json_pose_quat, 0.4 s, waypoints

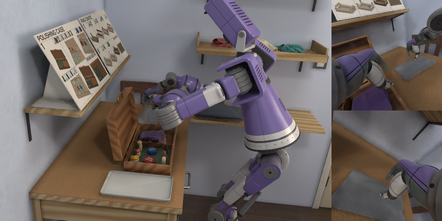R 621 -172 73, 12 1 -99, 99 10 12, 27, tips 15 18 124, 15 76 126, 6 43 74, -10 41 66. L 474 4 143, 25 -37 -89, -97 -4 -26, 26, tips 15 -19 124, 15 -75 125, 6 -44 74, -10 -41 66. Base. Camera -147 1474 826, 34 -85 -39, -92 -39 5
{"right": {"position": [0.621, -0.172, 0.073], "rotation": [0.039, 0.669, 0.741, 0.045], "gripper": 0.027, "thumb": [0.015, 0.018, 0.124], "index": [0.015, 0.076, 0.126], "middle": [0.006, 0.043, 0.074], "ring": [-0.010, 0.041, 0.066]}, "left": {"position": [0.474, 0.004, 0.143], "rotation": [0.043, 0.684, -0.692, 0.228], "gripper": 0.026, "thumb": [0.015, -0.019, 0.124], "index": [0.015, -0.075, 0.125], "middle": [0.006, -0.044, 0.074], "ring": [-0.010, -0.041, 0.066]}, "base": [0.000, 0.000, 0.000]}

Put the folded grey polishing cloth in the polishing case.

{"right": {"position": [0.643, -0.072, 0.045], "rotation": [-0.002, 0.638, 0.770, -0.002], "gripper": 0.029, "thumb": [0.015, 0.017, 0.124], "index": [0.015, 0.077, 0.126], "middle": [0.006, 0.043, 0.073]}, "left": {"position": [0.459, 0.056, 0.161], "rotation": [0.130, 0.689, -0.620, 0.352], "thumb": [0.015, -0.018, 0.124]}}
